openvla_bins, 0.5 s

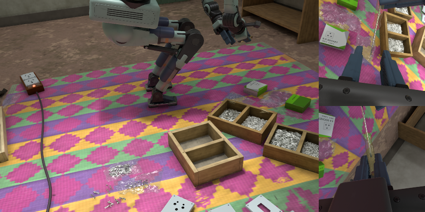R 443 -342 1433, 57 18 80, -6 -96 26, 12. L 377 -343 1514, 40 88 -26, -72 13 -69, 34. Camera 829, -8 -85 -53

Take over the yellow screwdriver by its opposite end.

128 128 128 128 128 128 1 133 139 124 128 128 128 92
